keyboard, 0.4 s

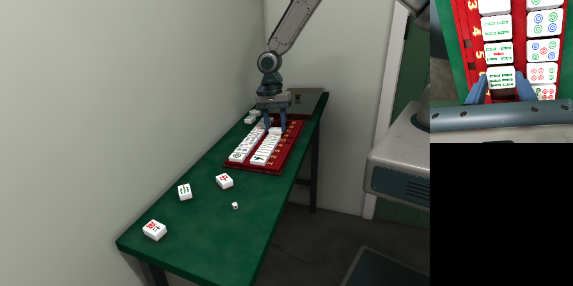R 164 376 825, 2 99 -15, -88 9 46, 45. Camera 421, -6 44 90, 99 14 0

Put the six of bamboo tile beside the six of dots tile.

> d1 f9 s3 i6 j1 x9
